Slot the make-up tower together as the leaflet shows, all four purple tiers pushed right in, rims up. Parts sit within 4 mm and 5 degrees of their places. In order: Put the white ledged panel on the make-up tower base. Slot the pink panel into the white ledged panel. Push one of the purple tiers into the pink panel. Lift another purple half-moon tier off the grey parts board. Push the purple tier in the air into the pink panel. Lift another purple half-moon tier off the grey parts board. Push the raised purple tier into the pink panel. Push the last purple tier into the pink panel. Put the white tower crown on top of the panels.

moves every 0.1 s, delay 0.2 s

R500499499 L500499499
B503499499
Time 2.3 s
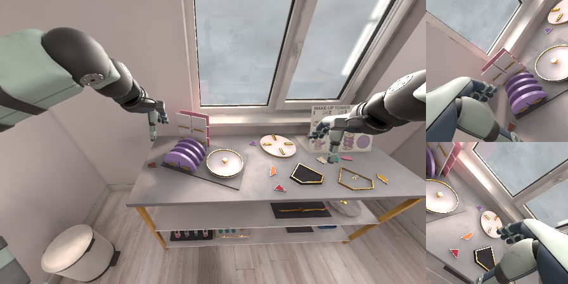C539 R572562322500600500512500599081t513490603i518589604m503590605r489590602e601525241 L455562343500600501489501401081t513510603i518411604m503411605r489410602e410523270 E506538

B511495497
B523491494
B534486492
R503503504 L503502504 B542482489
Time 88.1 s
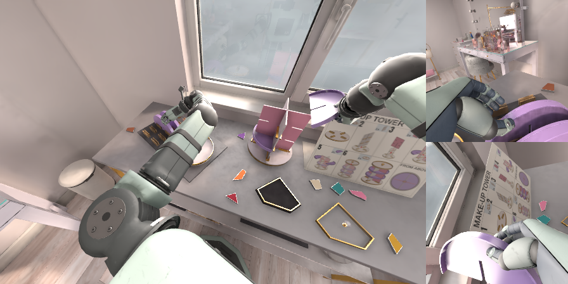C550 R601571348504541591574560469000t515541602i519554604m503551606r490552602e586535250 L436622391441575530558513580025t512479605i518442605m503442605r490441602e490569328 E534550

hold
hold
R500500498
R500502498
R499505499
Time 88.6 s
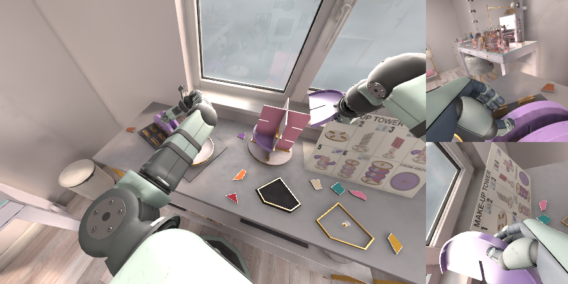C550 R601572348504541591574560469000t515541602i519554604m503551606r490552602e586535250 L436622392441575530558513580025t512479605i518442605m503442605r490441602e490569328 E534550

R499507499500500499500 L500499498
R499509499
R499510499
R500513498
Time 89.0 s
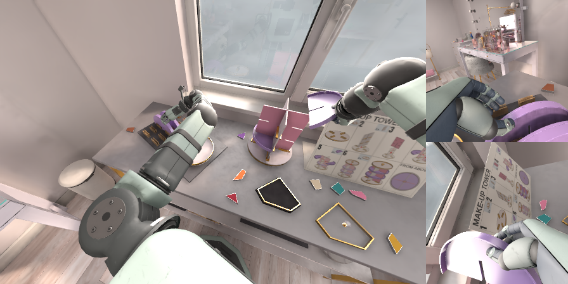C550 R601574348504541591574560469000t515541602i519554604m503551606r490552602e586536251 L436622392441575530558513580025t512479605i518442605m503442605r490441602e490569328 E534550

R500516498501500501500
R500522498501500503500
R501527498502500504500
R501532498502500504500
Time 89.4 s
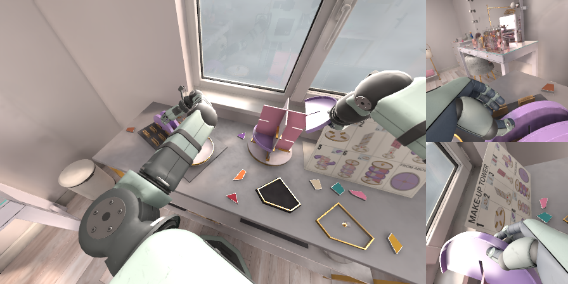C550 R601580348504541591574560469000t515541602i519554604m503551606r490552602e588539251 L436622392441575530558513580025t512479605i518442605m503442605r490441602e490569328 E534550

R500534498502500505500
R499535498502500505500
R500534498502500505500
R500534498502500505500
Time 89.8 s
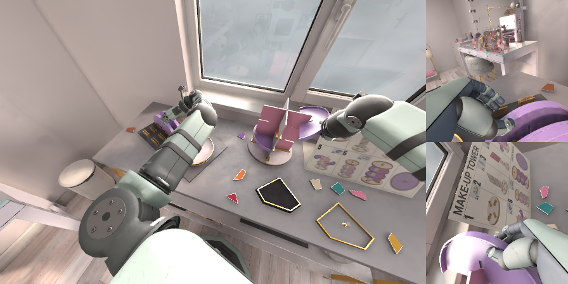C550 R601593348502539592570565471000t515541602i519554604m503551606r490552602e593545251 L436622392441575530558513580025t512479605i518442605m503442605r490441602e489569328 E534550

R500534498503500505500
R500532498504500508500
R501527498504500511500
R502523498506499514500
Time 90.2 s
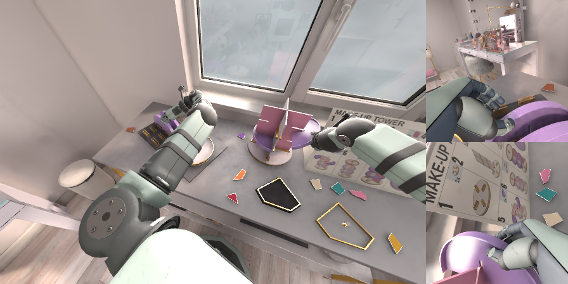C550 R600606348500537593566570473000t515541602i519554604m503551606r490552602e597553251 L436622392441575530558513580025t512479605i518442605m503442605r490441602e489569328 E534550

R503520497507499517500
R503518497507500519500
R501518498507500519500
R500518499508500518500
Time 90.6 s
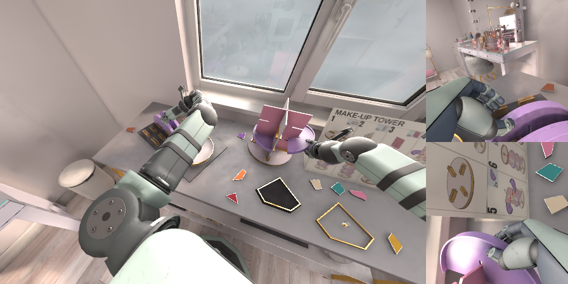C550 R601619348492528596550584479000t515541602i519554604m503551606r490552602e603562246 L436622391441575530558513580025t512479605i518442605m503442605r490441602e490569328 E534550

R500517499507500516500
R500512499505500512500
R500507498504500508500
R499503498
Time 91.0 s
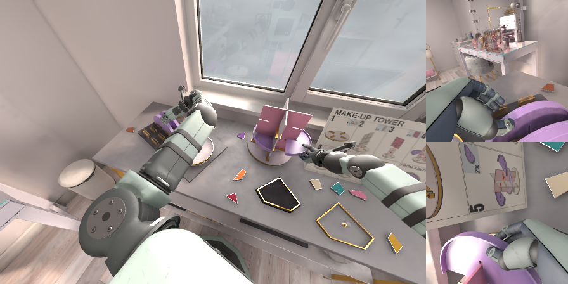C550 R601627348487515598525596488000t515542602i519554604m503551606r490552602e608572241 L436622392441575530558513580025t512479605i518442605m503442605r490441602e489569328 E534550

hold
hold
R500499499500500501500
hold
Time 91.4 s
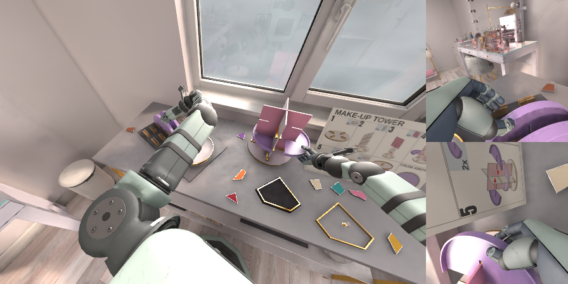C550 R601629348486511598519598492000t515542602i519554604m503551605r490552602e609574239 L436622392441575530558513580025t512479605i518442605m503442605r490441602e489569328 E534550

hold
R499500499
R497501500501500501500
R496501501501500502500
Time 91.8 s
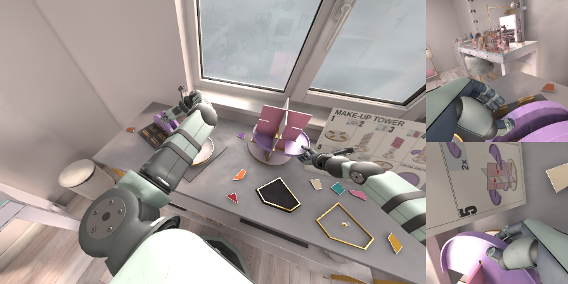C550 R601629348486511598518598491000t515542602i519554604m503551605r490552602e609575239 L436622392441575530558513580025t512479605i518442605m503442605r490441602e489569328 E534550

R494500501
R493500501e497505505
R491499502e496504507
R489499503e496504506
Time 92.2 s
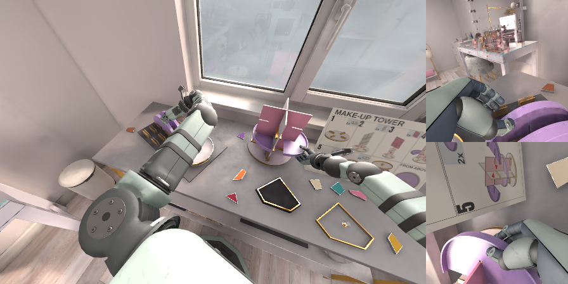C550 R599630349486510598516598492000t515542602i519554604m503551605r490552602e609575239 L436622392441575530558513580025t512479605i518442605m503442605r490441602e489569328 E534550

R489498503
R491499502
R495500500
hold
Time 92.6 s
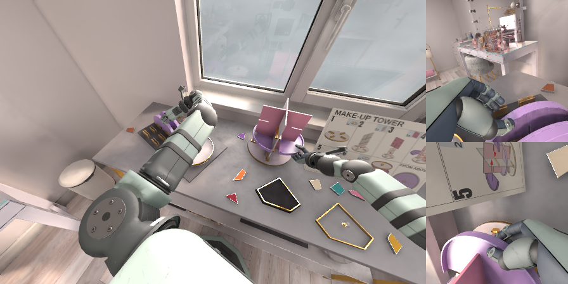C550 R595630351486510598516598492000t515542602i519554604m503551605r490552602e608577241 L436622392441575530558513580025t512479605i518442605m503442605r490441602e489569328 E534550

R499499499
hold
hold
hold
R498499499
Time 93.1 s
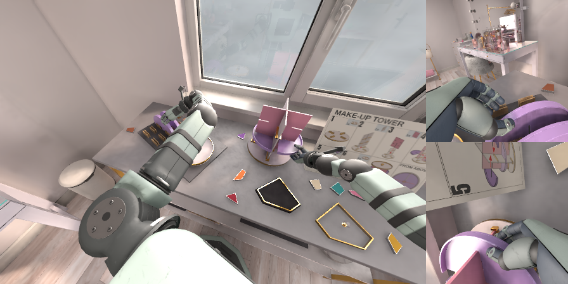C550 R594630351486510598516598492000t515542602i519554604m503551605r490552602e607577242 L436622392441575530558513580025t512479605i518442605m503442605r490441602e489569328 E534550

R496499500500499499500
R493498501
R492498502500500499500
R491499502
R492499502
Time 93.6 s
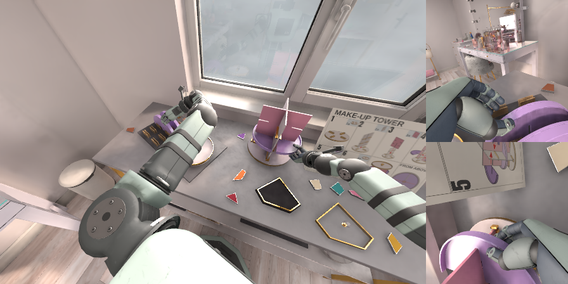C550 R593630351485511598517598492000t515542602i519554604m503551605r490552602e607577243 L436622392441575530558513580025t512479605i518442605m503442605r490441602e489569328 E534550

R494499501
R497499500500500500500
hold
R499499499
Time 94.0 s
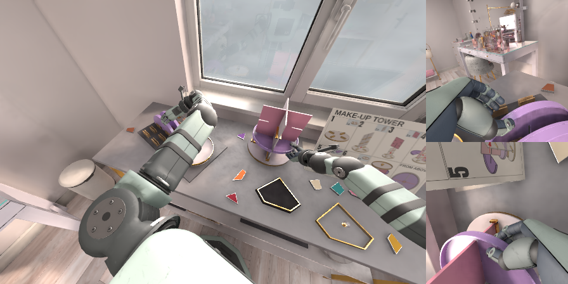C550 R590630353485511598517598492000t515542602i519554604m503551605r490552602e606577244 L436622392441575530558513580025t512479605i518442605m503442605r490441602e489569328 E534550

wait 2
Rt500501499i499494498m500499500 L499500498
Ri500498500 L498502498
Rt500501500i500501500m500501500 L496504499
R500498499t500501500r500501500 L495506500
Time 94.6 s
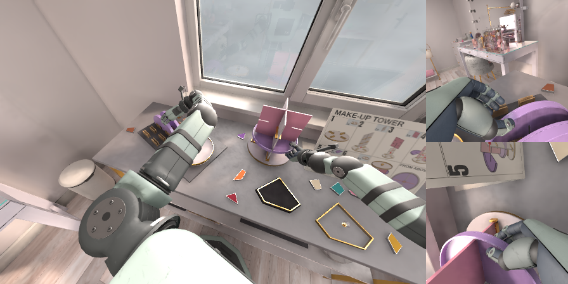C550 R589630353485511598518598492000t515541602i519554604m503551606r490552602e605577245 L436622392441575530558513580025t512479605i518442605m503442605r490441602e489569328 E534550

Rt500500499i500501500m500501500r500502500 L493509501
Rt500499500i500501500m500501500 L491512502
R500499498t500497500i500503500m500503500r500504500 L489513503
R500498495t499489501i500508500m500507499r500506500 L489512504
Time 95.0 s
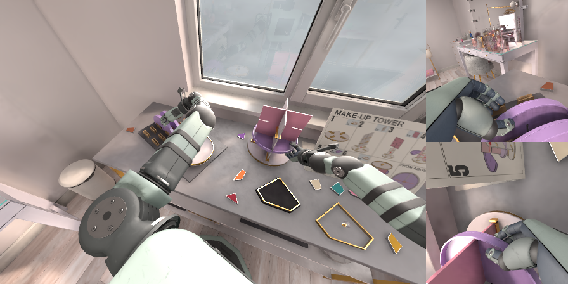C550 R589630353485511598517598492002t515540602i519556604m503553606r490553602e605576245 L434625392441575530558513580025t512479605i518442605m503442605r490441602e488572329 E534550

R501498491t499482502i499511501m500508499r500508500 L491510503
R502498487t498483502m500505500r500505500 L493507502
R502498481i499504501r500502500 L496504500501501499500
R503497476t499494500 L497502499
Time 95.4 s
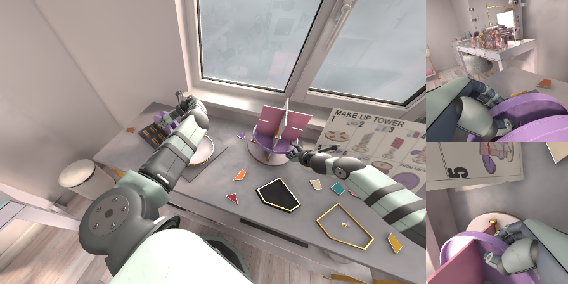C550 R590629351485511598517598492018t514531603i519563604m503559605r490559602e607576243 L430631394441575530558513580025t512479605i518442605m503442605r490441602e483577331 E534550

R505495473500498499500t499497500i500498500
R505492472500496498500 L500500498
R505484475499492496500i500497500
R506476479499487493500i500497500
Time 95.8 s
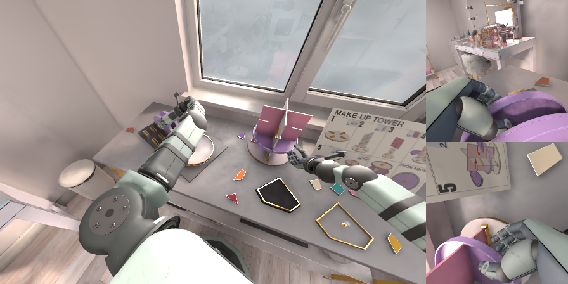C550 R591628342484511598518598492032t513519604i518567605m503561606r490561602e611575236 L428632395442575531559512580025t513479605i518442605m503442605r490441602e481578331 E534550

R507467484500482491500i500497500
R507462486500479489500i500497500
R507458489500477488500
R507456490501476489500
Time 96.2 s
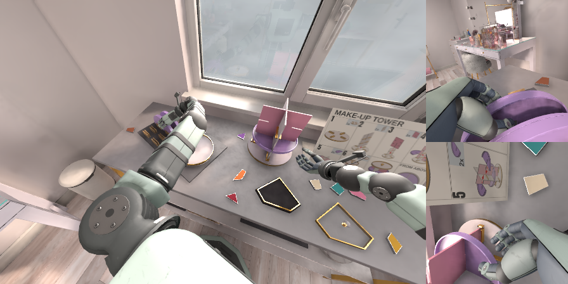C550 R593619333468514594528596495031t512518604i518563605m503561606r490561602e615568226 L428632395442575531559512580025t513479605i518442605m503442605r490441602e481578331 E534550

R506456490502476490500i500499500
R506456490503477491500
R506457490504477492500
R506459490505477492500
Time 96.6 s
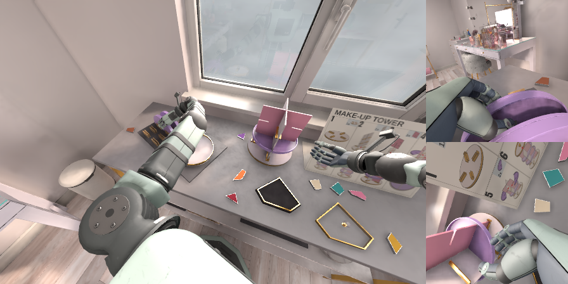C550 R595601329441520578543590509030t512518604i518561605m503561606r490561602e615558220 L428632395442575531559512580025t513479605i518442605m503442605r490441602e481578331 E534550

R505463492505480494500
R503469493505483495500
R502477495504488497500
R501485496503492498500e497498506
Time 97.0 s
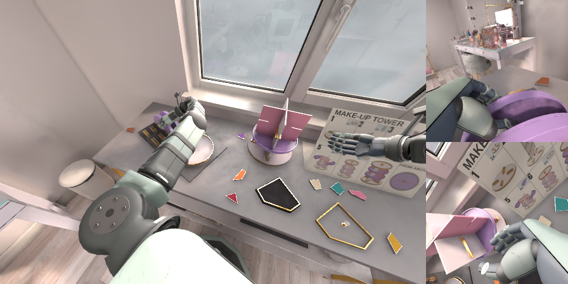C550 R597584324421523557546584529030t512518604i518561605m503561606r490561602e613549219 L428632395442575531559512580025t513479605i518442605m503442605r490441602e481578331 E534550

R500493497
hold
hold
hold
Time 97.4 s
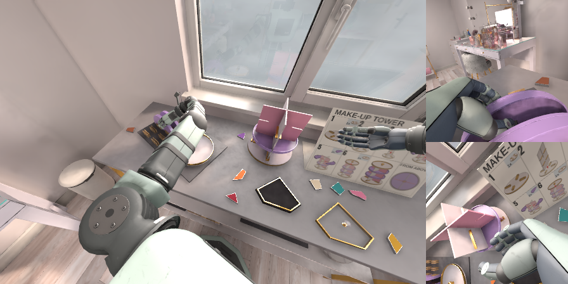C550 R598576323415524548544581539030t512518604i518561605m503561606r490561602e612547220 L428632395442575531559512580025t513479605i518442605m503442605r490441602e481578331 E534550

hold
hold
R499500500
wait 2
R500500499
hold
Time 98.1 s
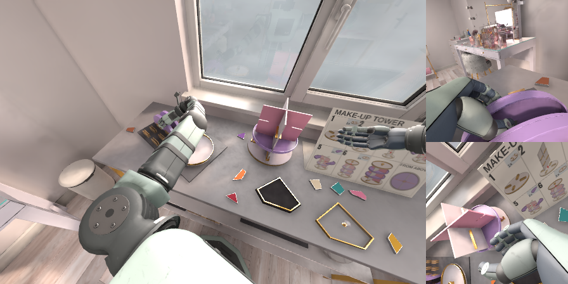C550 R598577323415524548544581538030t512518604i518561605m503561606r490561602e612547221 L428632395442575531559512580025t512479605i518442605m503442605r490441602e481578331 E534550

Lt500493500i500503500m500504500r500505500
Lt500489499i501507498m500504501
Lt500489498i501507498r500505500
Lt501488498i500507498m500504500
Lt502489498i500506498m500505499
Lt502490498i499506498m500504499
